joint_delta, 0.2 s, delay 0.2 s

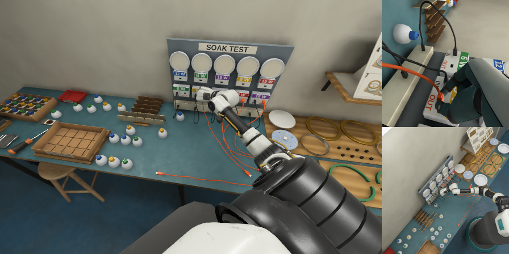R joints 10 41 87 45 -34 -70, 569 -510 157, 61 -52 -59, 68 73 6, 2, tips 15 35 124, 16 59 126, 6 45 63, -10 43 56, -22 42 51. Torso joints 438. Base. Head -36 50. Camera 54 -51 717, 52 -38 -77, -59 -81 0

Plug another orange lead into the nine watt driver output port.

R517500480520497477498t501509497i502490496m500500500r500500499l500500500 B500500500
